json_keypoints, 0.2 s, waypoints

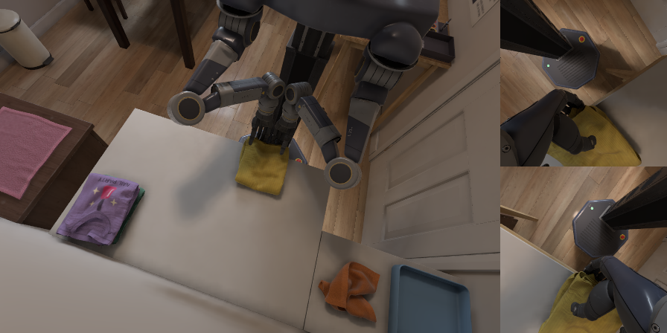R 237 -77 822, 82 2 -58, -58 -1 -82, 52, tips 15 14 125, 21 81 125, 4 80 126, -13 80 122, -27 81 109. L 228 46 822, 82 6 -58, 57 4 82, 52, tips 15 -14 125, 21 -81 126, 4 -81 125, -13 -80 122, -27 -81 109. Base. Camera 696 38 1615, -41 -9 -91, -37 92 7
{"right": {"points": [138.9, -78.7, 891.4, 257.7, -76.7, 851.6, 216.2, -77.1, 792.9], "thumb": [15.0, 13.5, 124.8], "index": [21.0, 80.6, 125.4], "middle": [4.1, 80.3, 125.6], "ring": [-12.8, 79.9, 121.8], "little": [-27.4, 81.3, 109.2]}, "left": {"points": [129.8, 39.6, 891.0, 248.3, 47.9, 851.1, 207.0, 45.0, 792.5], "thumb": [15.1, -13.9, 124.6], "index": [20.9, -80.6, 125.7], "middle": [4.2, -80.7, 125.2], "ring": [-12.8, -79.8, 121.6], "little": [-27.3, -81.3, 109.1]}, "base": [0.0, 0.0, 0.000]}

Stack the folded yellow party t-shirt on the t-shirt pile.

{"right": {"points": [138.8, -78.6, 891.2, 255.9, -76.6, 849.0, 217.7, -77.0, 795.0], "thumb": [15.0, 16.0, 124.8], "index": [21.0, 77.6, 125.3], "middle": [4.1, 77.5, 125.6], "ring": [-12.8, 74.9, 121.8], "little": [-27.5, 78.3, 109.2]}, "left": {"points": [129.7, 39.3, 890.9, 246.8, 47.5, 849.1, 208.2, 44.8, 794.3], "thumb": [15.1, -16.6, 124.6], "index": [20.9, -78.6, 125.7], "middle": [4.2, -78.6, 125.2], "ring": [-12.8, -74.8, 121.6], "little": [-27.3, -77.3, 109.1]}, "base": [-0.1, 0.0, 0.000]}
